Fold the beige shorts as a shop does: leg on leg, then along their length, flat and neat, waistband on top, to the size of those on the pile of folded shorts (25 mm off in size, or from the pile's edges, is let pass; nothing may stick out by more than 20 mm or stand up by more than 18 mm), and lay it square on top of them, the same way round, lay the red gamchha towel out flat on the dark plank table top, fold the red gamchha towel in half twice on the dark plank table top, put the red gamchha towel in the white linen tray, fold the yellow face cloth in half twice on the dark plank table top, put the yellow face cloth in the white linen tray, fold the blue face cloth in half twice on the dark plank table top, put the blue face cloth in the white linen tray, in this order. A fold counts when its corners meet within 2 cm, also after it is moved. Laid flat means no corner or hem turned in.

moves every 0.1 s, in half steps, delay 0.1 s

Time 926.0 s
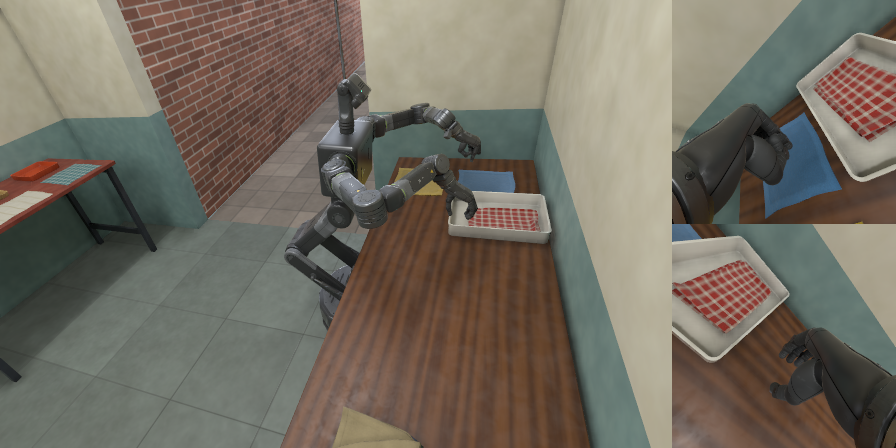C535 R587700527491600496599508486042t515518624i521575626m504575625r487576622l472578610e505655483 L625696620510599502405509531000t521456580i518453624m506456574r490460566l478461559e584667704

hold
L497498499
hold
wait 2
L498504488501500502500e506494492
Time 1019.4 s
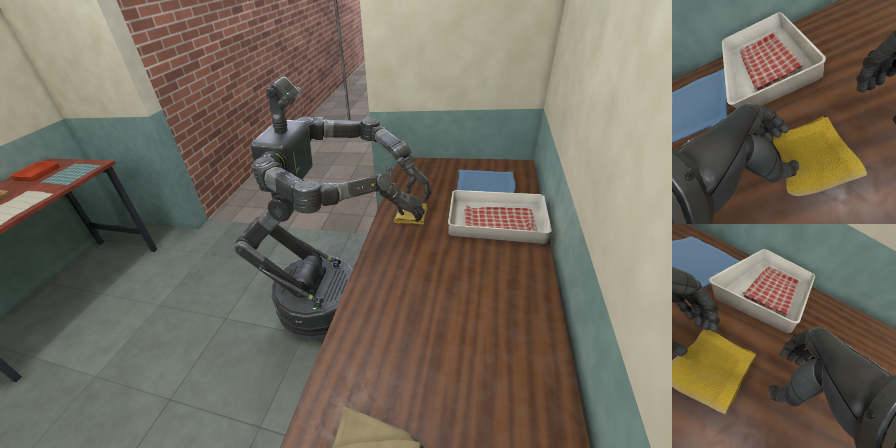C535 R547721564508596527595501469050t515514624i521579625m504580626r487580621l473582610e452660521 L560726602478594475406486531048t515485624i521422625m504421625r488421622l473419610e518676696

R450486462487500498500 L462506479513502506500
R450486463488500495500t500499500r500501500 L461506477513502506500
R448486464486500496500 L461508477513502506500
R447486467486500496500t500499500i500501500m500501500r500501500l500501500 L464508480510502505500
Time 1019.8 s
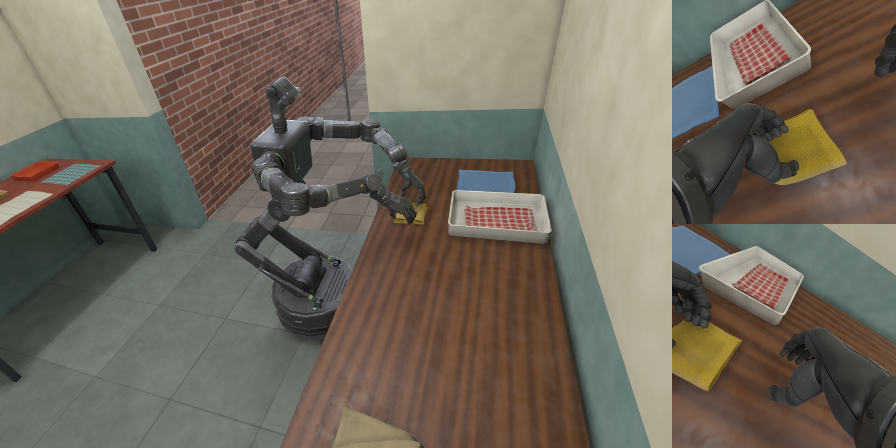C535 R538718555510598518595496469052t515514624i521580625m504580626r487581621l473583610e443658515 L553728597473595484407479531048t515485624i521422625m504421625r488421622l473419610e519675690

R447486471486500496500t500499500 L472514484
R447484473489500497500t500499500i500502500m500502500r500501500l500501500 L479520488503500503500e498502482
R456486481489500499500t500499500 L486526494
R466488486491500499500 L493524498
